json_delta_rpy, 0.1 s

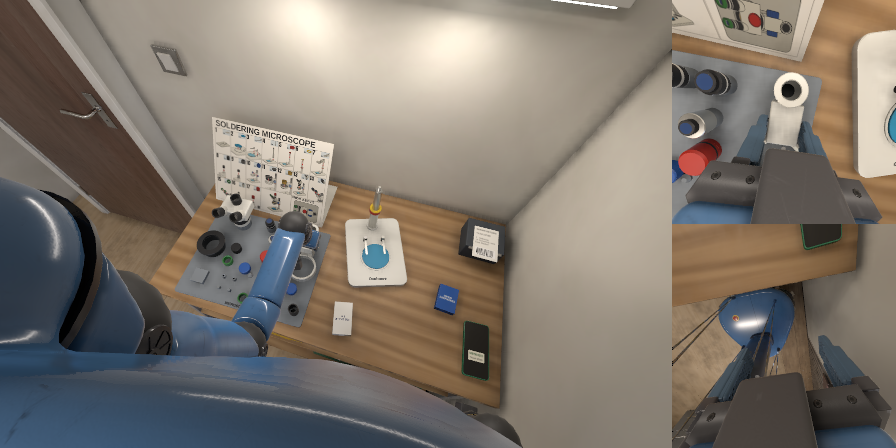R 136 -222 147, 5 0 -100, 0 -100 0, 94. L 503 244 56, 26 1 -96, 2 -100 0, 46. Base. Camera 95 20 942, 49 15 -86, 30 -95 0

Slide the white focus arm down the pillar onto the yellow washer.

{"left": {"grip": 0.34}}
